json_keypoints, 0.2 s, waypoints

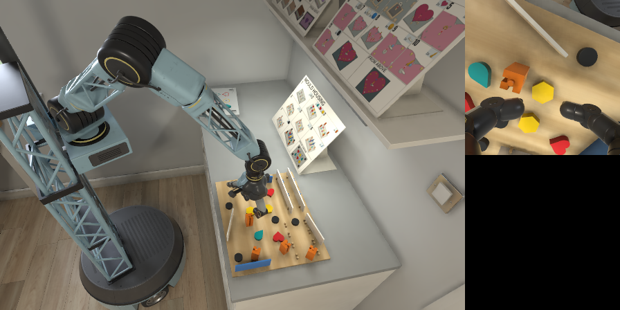R 469 -514 61, 0 0 -100, 11 99 0, 44, tips 0 -35 158, 30 125 156, 0 33 160, -30 125 157. Camera 50 -967 966, 41 57 -71, 82 -57 1
{"arm": {"points": [469.6, -513.3, 180.5, 465.9, -545.6, 60.6, 472.7, -481.5, 60.5], "thumb": [0.0, -35.1, 157.9], "index": [30.3, 125.2, 156.4], "middle": [0.0, 32.7, 160.2], "ring": [-30.3, 124.6, 157.1]}}

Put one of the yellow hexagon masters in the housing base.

{"arm": {"points": [470.1, -512.6, 148.3, 466.6, -544.9, 28.4, 472.9, -480.7, 28.3], "thumb": [0.0, -34.9, 158.0], "index": [30.3, 125.8, 156.2], "middle": [0.0, 32.7, 160.1], "ring": [-30.3, 124.8, 156.9]}}
